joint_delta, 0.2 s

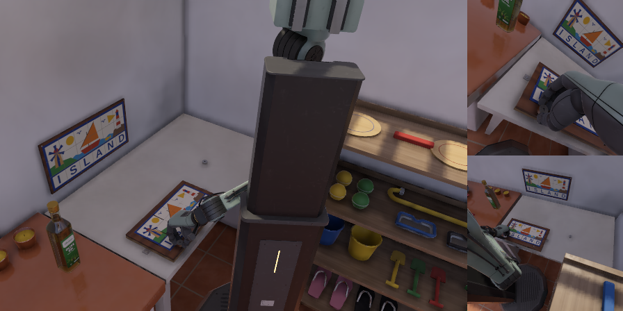R joints -125 -16 96 -37 -70 79, -12 325 47, 0 0 -100, 57 82 0, 16, tips 19 38 148, 31 74 150, 7 74 149, -14 51 67. Torso joints 835. Base. Camera -954 224 1145, 81 -6 -59, -1 -100 8

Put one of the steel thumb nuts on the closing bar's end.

R501500499501501498502t500499500i500501500m500501500r500499500 B500500500
